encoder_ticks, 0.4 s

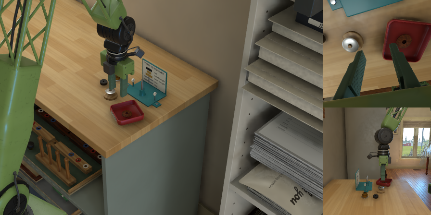R joints 2 20 132 0 28 12, 598 -16 57, 0 0 -100, -24 -97 0, 44. Torso joints 470. Camera -538 -833 1130, 67 39 -63, 52 -86 3
2067,2277,3548,2044,2368,2188,44,470

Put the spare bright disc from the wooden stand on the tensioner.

2007,2303,3517,2044,2373,2248,47,470
